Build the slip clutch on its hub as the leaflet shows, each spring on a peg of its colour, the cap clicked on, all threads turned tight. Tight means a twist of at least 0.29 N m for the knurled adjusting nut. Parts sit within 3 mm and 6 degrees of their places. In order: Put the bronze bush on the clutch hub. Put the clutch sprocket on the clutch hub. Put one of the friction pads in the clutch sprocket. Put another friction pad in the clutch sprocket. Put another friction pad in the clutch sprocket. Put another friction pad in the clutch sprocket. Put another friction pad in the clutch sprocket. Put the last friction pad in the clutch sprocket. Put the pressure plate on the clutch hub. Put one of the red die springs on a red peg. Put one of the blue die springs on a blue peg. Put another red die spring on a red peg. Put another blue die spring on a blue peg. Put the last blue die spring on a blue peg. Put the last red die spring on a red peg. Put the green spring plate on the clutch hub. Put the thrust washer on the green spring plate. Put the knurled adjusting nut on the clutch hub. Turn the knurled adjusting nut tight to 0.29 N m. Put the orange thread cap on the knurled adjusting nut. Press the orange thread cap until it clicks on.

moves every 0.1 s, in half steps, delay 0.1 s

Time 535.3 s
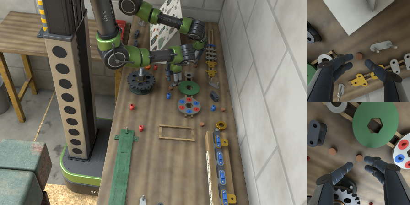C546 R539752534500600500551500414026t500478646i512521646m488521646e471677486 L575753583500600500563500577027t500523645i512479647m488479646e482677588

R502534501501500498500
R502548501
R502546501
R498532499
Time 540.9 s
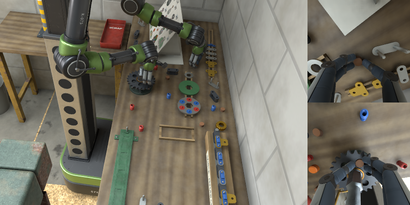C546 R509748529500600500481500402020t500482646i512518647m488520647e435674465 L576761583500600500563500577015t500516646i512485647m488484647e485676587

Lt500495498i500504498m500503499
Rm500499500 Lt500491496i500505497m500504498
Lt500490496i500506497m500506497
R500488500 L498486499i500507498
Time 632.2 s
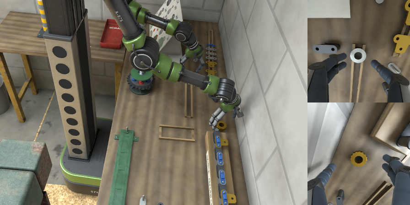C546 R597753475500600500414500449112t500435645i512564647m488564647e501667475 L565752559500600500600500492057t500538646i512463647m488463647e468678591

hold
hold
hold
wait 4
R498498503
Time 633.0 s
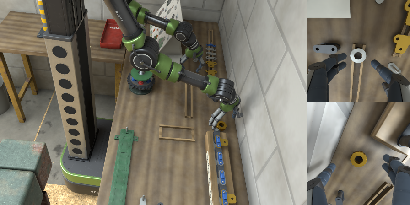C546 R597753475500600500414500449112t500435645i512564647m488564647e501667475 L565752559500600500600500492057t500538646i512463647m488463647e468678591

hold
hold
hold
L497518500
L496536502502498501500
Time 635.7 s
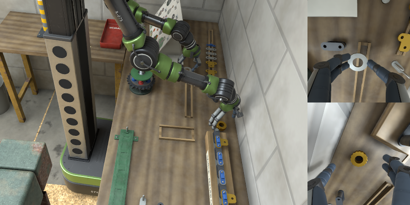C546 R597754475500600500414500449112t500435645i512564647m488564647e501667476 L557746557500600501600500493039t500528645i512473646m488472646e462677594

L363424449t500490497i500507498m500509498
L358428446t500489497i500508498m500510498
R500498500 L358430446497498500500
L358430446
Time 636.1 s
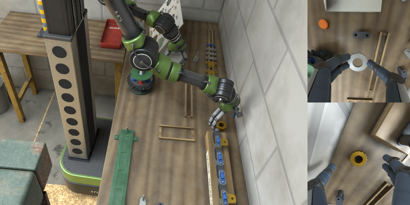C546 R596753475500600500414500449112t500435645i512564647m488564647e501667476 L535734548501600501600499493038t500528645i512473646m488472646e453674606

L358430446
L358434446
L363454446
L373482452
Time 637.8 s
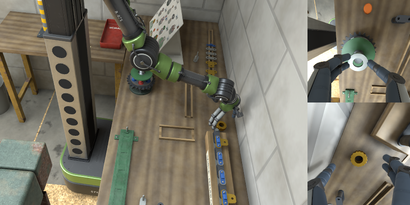C546 R597754475500600500414500449108t500437646i512563647m488562647e501667476 L501729535500600500600500494039t500528645i512473646m488472647e464673620

R498544499t500512500i500488500m500488500 L500528500
R498542499t500512500i500488500m500488500 L499534502
R500528500t500512500i500488500m500488500 L497538500
R497514500t500512500i500488500m500488500 L497540500
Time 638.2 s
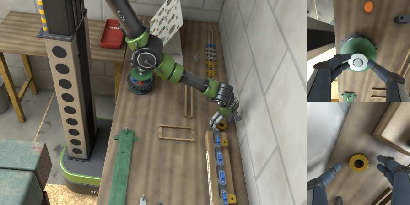C546 R597761475500600500414500449077t500453646i512547647m488547647e505665475 L501734535499600500600501495039t500528645i512473646m488472647e464673619

Rt500504500i500497500m500497500 L497528500
Rt500513498i500490499m500490499 L497516500
Rt500503500i500498500m500498500
Rt500512498i500490499m500490499
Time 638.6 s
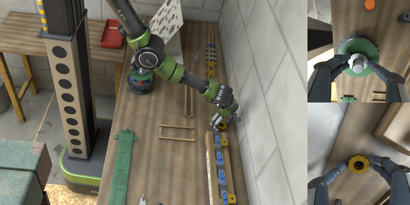C546 R597761475500600500414500449056t500464645i512538646m488537646e506664475 L501737535499600500600501495039t500528645i512473646m488472647e464673619

Rt500496500i500501500m500501500 Lt500492498i500506499m500508498
Rt500496500 Lt500491498m500509498
Rt500503501i500494500m500493500 Lt500495499i500503499m500505499
Rt500512501i500488500m500488500 Lt500501500i500499500m500500501
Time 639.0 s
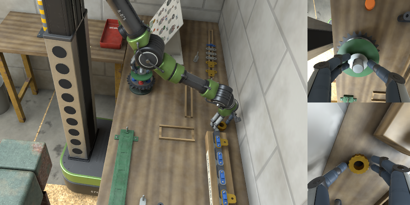C546 R597761475500600500414500449056t500463645i512536646m488536646e506664475 L501737535500600500600501495039t500528645i512473646m488472647e464673619

Rm500488500 Lt500502500i500498500m500498500
Rt500501500i500499500m500499500 Lt500503500i500497500m500497500
R497500500t500503498i500499499m500498499 Lt500503500i500496500m500495500
Rt500508497i500496499m500494498 Lt500505500i500495500m500494500
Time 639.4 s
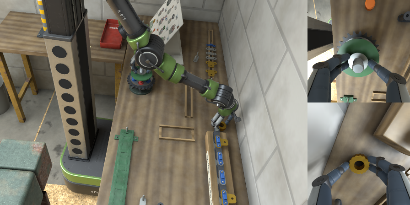C546 R597761475500600500414500449044t500469646i512530646m488530647e506664475 L501737534499600500600501495044t500531645i512470646m488470647e464673619

Rt500509497 Lt500506500m500494500
Rt500511498i500492499m500491499 Lm500495500
Lt500504500
Rt500510498m500491498 Li500498500
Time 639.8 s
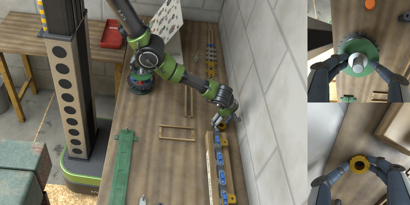C546 R597761475500600500414500449041t500471645i512529646m488529647e506664475 L501737535499600500600501495053t500536645i512467646m488465646e464673619

R496486502 L499488502t500502501
R495464504500498500500 L500466503t500500501m500500501
R475442516500488500500 L512438507t500496500i500502500m500503500
R443428535500470500500 L534412515t500492498i500506499m500506499
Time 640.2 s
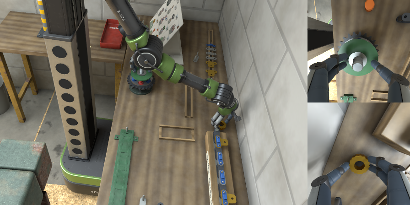C546 R596757475500600500415500448041t500470645i512529646m488529646e502667475 L502733535499600500600501495054t500537646i512466646m488465647e464673619

R405432556500454500500 L563406530t500498499i500502500m500502499
R381438571500442500500 L591416546t500501500i500498500m500499500
R371446578500438500500 L612432557t500503501
R369450581500434500500 L626442562
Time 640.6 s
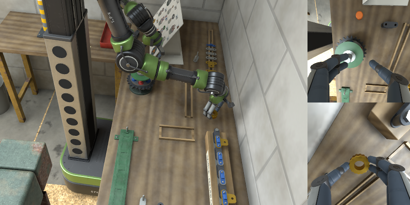C546 R582748484500600499430500429041t500470645i512529646m488529646e488673478 L512721540499600500600501495050t500534645i512468646m488467646e459673618

R369452581502434501500 L633446563
R367454580502432501500 L635448564
R366454582502432501500 L633448566
R366454582502432501500 L632448564
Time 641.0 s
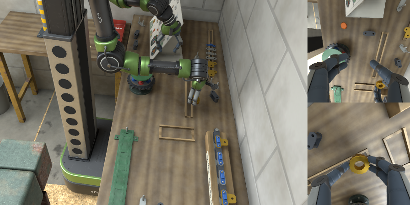C546 R558740499500600499464500407041t500470645i512529646m488529646e466677481 L536711551498600500600502495052t500535645i512466646m488466646e453675604

R365454583502432501500 L630448563501500496500
R367454583502434501500 L624452561
R367454583502434501500 L609456555
R367454583500434503500 L587464543
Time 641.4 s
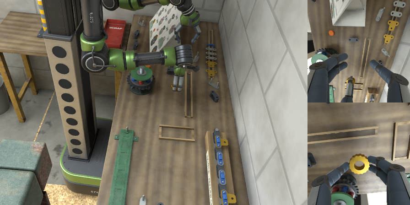C546 R537733512501600500501499400041t500470645i512529646m488529646e451677479 L556703561500600500600500495052t500535645i512466646m488466646e464677593

R365454583500432503500 L558476529
R365454583502432501500 L531486516
R366456582502434501500
R370462580502436501500
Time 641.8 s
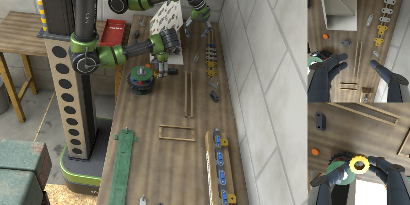C546 R516725525501600499537499407041t500470645i512529646m488529646e443676474 L564701565500600500600500495052t500535645i512466646m488466646e470678590

R392482566502446501500
R425512546502462501500
R460528527502478504500
R480526513
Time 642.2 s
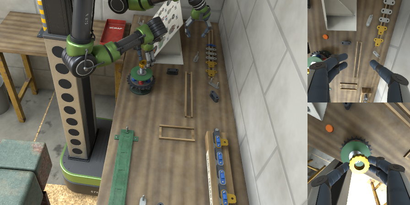C546 R501725534501600499559499419041t500470645i512529646m488529646e442675469 L564700565500600500600500495052t500535645i512466646m488466646e470678590

hold
hold
hold
hold
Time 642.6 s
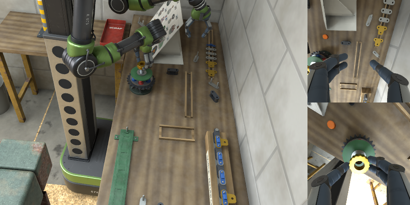C546 R501727534499600500560500420041t500470645i512529646m488529646e442676469 L564700564500600500600500495052t500535645i512466646m488466646e470678590

hold
hold
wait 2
R499508502500500497500
R498518503
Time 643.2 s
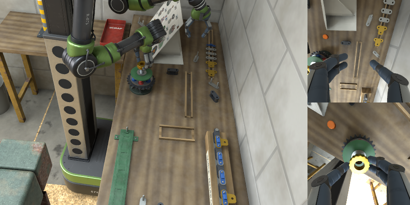C546 R501727534499600500560500420041t500470645i512529646m488529646e442676469 L564700564500600500600500495052t500535645i512466646m488466646e470678590

R498532503
R497538500
R497530500
hold
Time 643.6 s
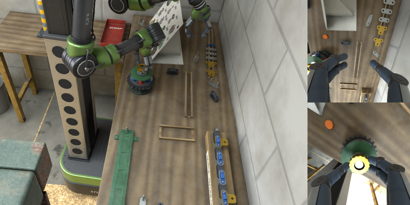C546 R501732535500600500560500420041t500470645i512529646m488529646e442675469 L564700564500600500600500495052t500535645i512466646m488466646e470678590

hold
hold
hold
R498500499500522500500
R498502499500562500500
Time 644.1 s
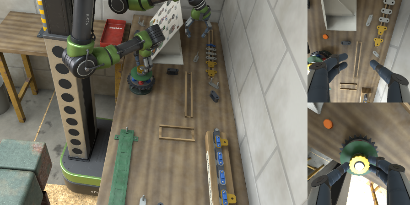C546 R501733535500600500559500419041t500470645i512529646m488529646e442675468 L564700564500600500600500495052t500535645i512466646m488466646e470678590

R498504499501598498500
R497504500501620498500
R498502499501628498500
R498504499501630498500
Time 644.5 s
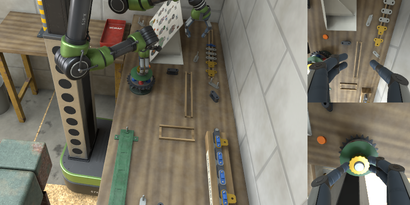C546 R501734535500600499504499400041t500470645i512528646m488529646e436673462 L564700565500600500600500495052t500535645i512466646m488466646e470678590

R497502500501618498500
R497502500502582497500
hold
hold
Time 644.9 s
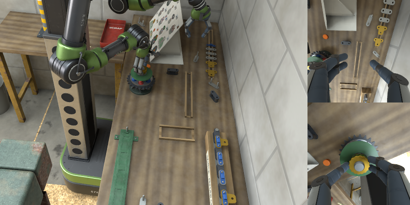C546 R501734534500600500453500412041t500470645i512528646m488529646e435671455 L564700564500600500600500495052t500535645i512466646m488466646e470678590

hold
hold
R499498502
hold
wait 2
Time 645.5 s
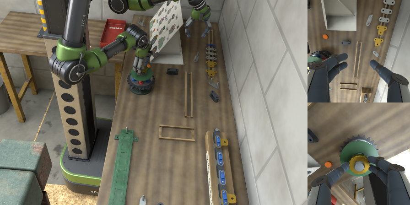C546 R501734534501600500452500413041t500470645i512528646m488529646e436671454 L564700564500600500600500495052t500535645i512466646m488466646e470678590

hold
R497500500t500505499i500496499m500495499
Rt500500499i500499500m500499500
Rt500498500i500501500m500501500
Rt500497500i500503500m500503500
Rt500497500i500504500m500504500
Rt500492500i500509500m500508500
Rt500485500i500516500m500515500
Rt500478501i500522500m500522500
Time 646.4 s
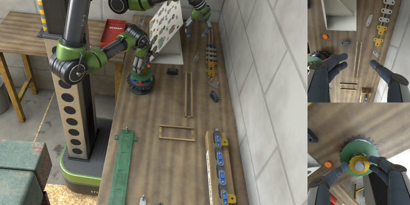C546 R501734535501600500452500412055t500463645i512535647m488536646e436671454 L564700564500600500600500495052t500535645i512466646m488466646e470678590

Rt500481501i500520500m500520500
Rt500488500
hold
hold
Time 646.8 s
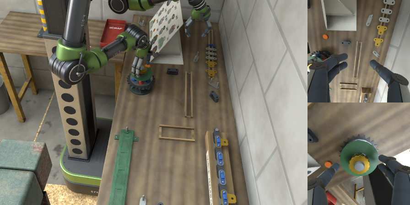C546 R501734534501600500452500413098t500442646i512557647m488557647e436671454 L564700564500600500600500495052t500535645i512466646m488466646e470678590

R489502484500496500500t500499500
R475508454502488501500
R479512432500478503500
R504510428500470503500
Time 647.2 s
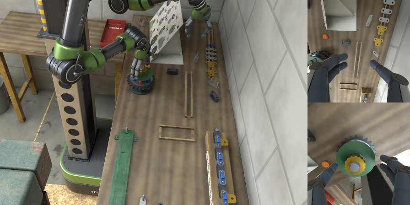C546 R498735529500600500456500410100t500441646i512558647m488558646e430669452 L564700565500600500600500495052t500535645i512466646m488466646e470678590

R525504434500462500500
R531502433500458500500
R514502435500456500500t500509502
R489502439500454500500t500513503
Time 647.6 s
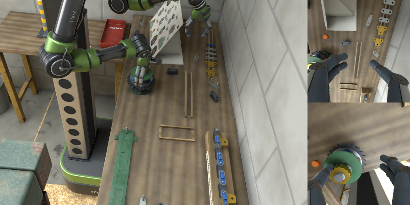C546 R504736519500600500476500403110t500431643i512558647m488558646e423669462 L564701565500600500600500495052t500535645i512466646m488466646e470678590

R463502457500454500500t500515503
R443502482500450503500t500513502
R438506513499448504500t500507501
R460500543499448502500t500498500
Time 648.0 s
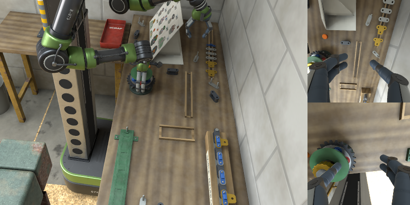C546 R498736514500600501499501400090t500451647i512558647m488558646e418667465 L564700564500600500600500495052t500535645i512466646m488466646e470678590

R493500560498452499500t500494499
R525500566497454500500t500491499
R554502561500454500500t500489499
R577500551500456500500t500488499
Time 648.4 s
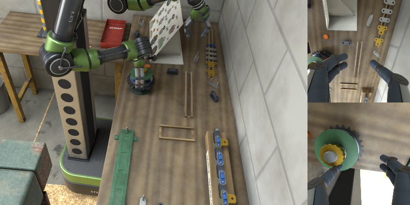C546 R497736522499600500527500404095t500445646i512558647m488558646e428671464 L563700564501600500600500495052t500535645i512466646m488466646e470678590

R593498533501460498500t500492499
R591498509500460500500t500501500
R576498485500460500500t500505501
R556500462500458500500t500508501
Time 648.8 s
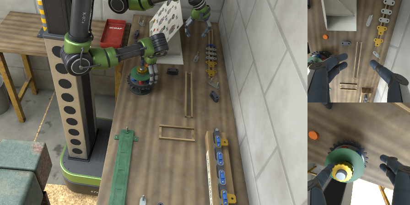C546 R510736527500600501546501411109t500432644i512558647m488558646e439675471 L564701565500600500600500495052t500535645i512466646m488466646e470678590

R527500450498458499500t500511502
R495500446497456500500t500513503
R464502455499454502500t500512502
R441506475498452503500
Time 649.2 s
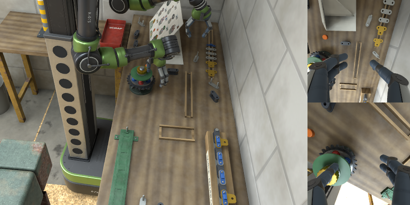C546 R516736520500600501565501424091t500449646i512558647m488558646e445677476 L565701565500600500600500495052t500535645i512466646m488466646e470678590

R441504505497460500500t500496500
R446502532t500491499 L496498502
R463502552t500486499
R485500566t500482498
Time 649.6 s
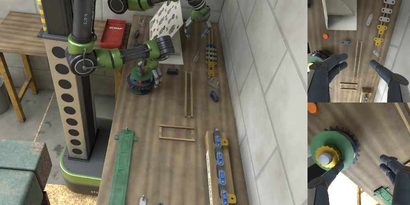C546 R506737520499600500578501437087t500454647i512558647m488558646e443676473 L563700563500600500600500495052t500535645i512466646m488466646e470678590

R513500570t500481498
R540498563t500488498
R554498541
R560500513t500501500
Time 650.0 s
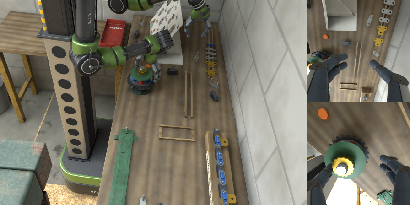C546 R510737531500600500578500438109t500432644i512558647m488558646e449677475 L564700565500600500600500495052t500535645i512466646m488466646e470678590

R555500487t500504501
R545500461t500507502
R522500444t500511502
R496500432t500513503
